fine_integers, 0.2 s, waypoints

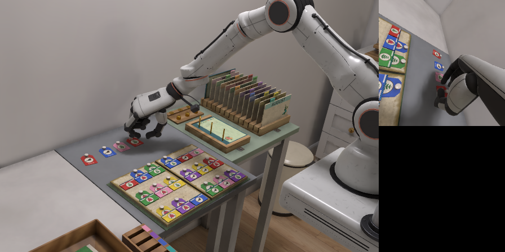R 763 151 39, 20 0 -98, 46 88 10, 4, tips 25 48 154, 25 86 157, 8 61 105, -14 57 94, -31 56 84. Base. Camera -253 1001 825, 60 -64 -48, -69 -72 9
76318,15132,3913,7082,28591,771,412,2467,4804,15436,2528,8566,15688,849,6125,10527,-1383,5680,9371,-3053,5574,8449,0,0,0

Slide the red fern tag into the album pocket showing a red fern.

80380,15270,3190,7655,28169,688,448,2474,4813,15435,2518,8511,15665,828,6158,10577,-1393,5626,9344,-2968,5586,8399,-8,14,3
